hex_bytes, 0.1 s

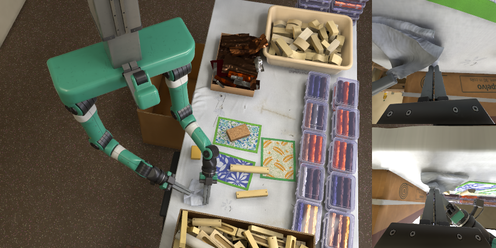R 15 1789 617, 81 53 -26, 31 0 95, 2. L 101 1821 584, -7 69 -72, 100 8 -2, 2. Base. Camera 1845, 0 88 48, 100 0 0

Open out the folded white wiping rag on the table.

800800800800800800F3F7C27FF7BC7E17D0826F23800800800
